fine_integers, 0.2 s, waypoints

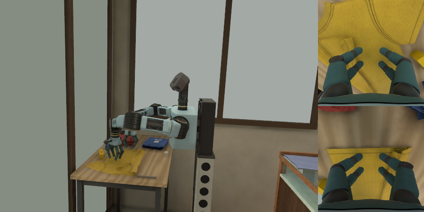R 425 -180 850, 0 1 -100, -100 4 0, 35, tips 19 -26 131, 19 26 131, -19 26 131, -19 -26 131. L 476 89 861, 0 0 -100, 85 -53 0, 36, tips 19 26 131, 19 -26 131, -19 -26 131, -19 26 131. Base. Camera 106 1585 1450, 6 -99 -16, -100 -7 4
42523,-18041,85002,-21722,22627,49,3523,1869,-2573,13110,1857,2569,13086,-1857,2587,13095,-1857,-2613,13107,47649,8917,86080,-27488,-15169,-68,3646,1861,2633,13103,1857,-2633,13133,-1857,-2634,13127,-1857,2630,13098,0,0,0

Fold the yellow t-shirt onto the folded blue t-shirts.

42523,-18041,84202,-21636,22723,28,3560,1868,-2622,13154,1857,2605,13093,-1857,2573,13170,-1857,-2588,13182,47649,8917,85280,-27533,-15115,-71,3696,1856,2666,13105,1857,-2707,13064,-1857,-2625,13133,-1857,2594,13091,0,-27,1
